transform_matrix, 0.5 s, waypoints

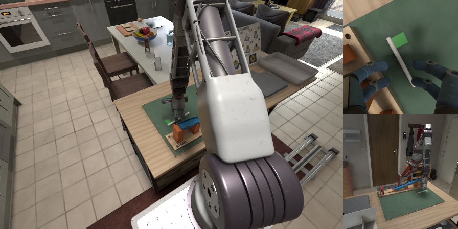R 644 -180 63, 0 0 -100, 94 -35 0, 42, tips 18 -29 131, 18 29 131, -18 29 131, -18 -29 131. Base. Head -31 49. Camera 165 150 744, 56 -34 -76, -52 -85 0
matrix: 0.347 0.938 -0.005 0.644 0.938 -0.347 -0.001 -0.180 -0.002 -0.004 -1.000 0.063; gripper: 0.042; thumb: 0.018 -0.029 0.131; index: 0.018 0.029 0.131; middle: -0.018 0.029 0.131; ring: -0.018 -0.029 0.131
base: 0.000 0.000 0.000
head: -0.546 0.861

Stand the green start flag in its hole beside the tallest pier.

matrix: -0.040 0.999 -0.004 0.644 0.999 0.040 -0.002 -0.177 -0.002 -0.004 -1.000 0.048
head: -0.543 0.862
